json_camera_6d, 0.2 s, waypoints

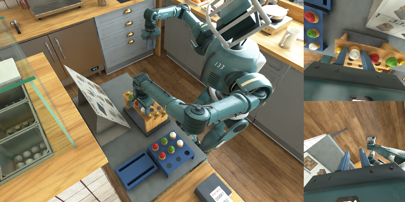R -7 -351 1261, 0 64 77, 95 -24 19, 29. L -41 47 1011, 2 64 77, -62 -60 51, 42. Base. Camera 966, -1 -64 -77
{"right": {"position": [-0.007, -0.351, 1.261], "rotation": [-0.305, -0.730, 0.612, 0.952, -0.236, 0.193], "gripper": 0.029}, "left": {"position": [-0.041, 0.047, 1.011], "rotation": [-0.787, 0.484, -0.382, -0.616, -0.597, 0.514], "gripper": 0.042}, "base": [0.000, 0.000, 0.000]}

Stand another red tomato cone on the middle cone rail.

{"right": {"position": [-0.007, -0.351, 1.261], "rotation": [-0.305, -0.730, 0.612, 0.952, -0.236, 0.193], "gripper": 0.029}, "left": {"position": [-0.041, 0.036, 0.998], "rotation": [-0.788, 0.484, -0.382, -0.616, -0.597, 0.514], "gripper": 0.042}, "base": [0.000, 0.000, 0.000]}
